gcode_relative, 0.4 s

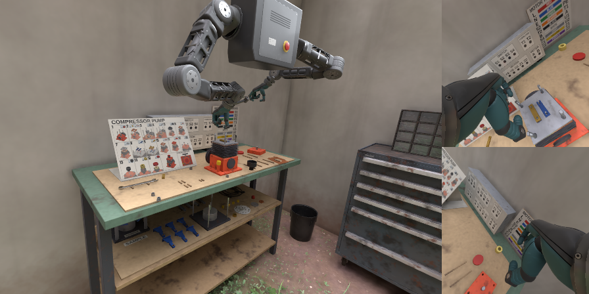R 299 -379 383, 0 1 -100, 91 42 1, 25, tips 16 19 106, 16 75 107, 6 43 74, -10 40 66. L 156 76 244, 0 0 -100, -100 4 0, 29, tips 16 -16 107, 16 -78 107, 6 -43 74, -10 -40 66. Base. Camera -682 845 425, 71 -66 -24, -67 -74 6

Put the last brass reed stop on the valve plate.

T1 G91 G1 X0.0 Y0.0 Z0.0 A0.0 B0.0 C0.0 S25.3
T2 G91 G1 X0.0 Y0.0 Z0.0 A0.0 B0.0 C0.0 S29.8
M100 (base) -1.2 98.2 -9.3
